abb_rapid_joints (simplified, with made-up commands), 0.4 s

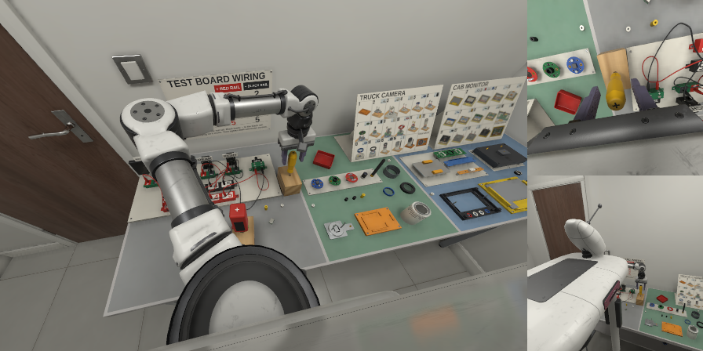R joints -28 103 94 108 -104 -83 -81, 665 -209 167, -4 0 -100, -5 100 0, 56. Torso joints 670. Base. Head -11 52. Camera 243 -15 654, 60 -12 -79, -20 -98 0
MoveAbsJ [-28.2,103.5,93.9,107.7,-103.8,-82.7,-80.7], v10, fine, tool0;
g_MoveTo 55.8;
Set_torso [669.7];
Set_base [0.0,0.0,0.0];
Set_head [-11.4,52.2];

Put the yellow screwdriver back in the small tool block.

MoveAbsJ [-29.5,107.9,88.4,106.7,-109.5,-86.8,-79.5], v150, fine, tool0;
g_MoveTo 77.8;
Set_base [0.2,0.0,0.0];
Set_head [-11.3,52.2];
